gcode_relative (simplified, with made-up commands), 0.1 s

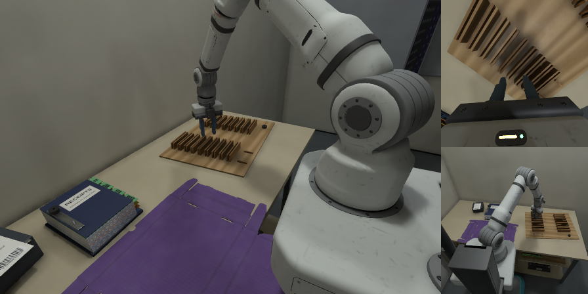R 562 -290 107, 1 0 -100, -65 -76 -1, 36. Base. Camera 123 434 535, 40 -76 -51, -89 -45 -3

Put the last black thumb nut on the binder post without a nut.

G91 G1 X-7.7 Y-21.9 Z-1.3 A-0.1 B0.1 C4.0 S36.2
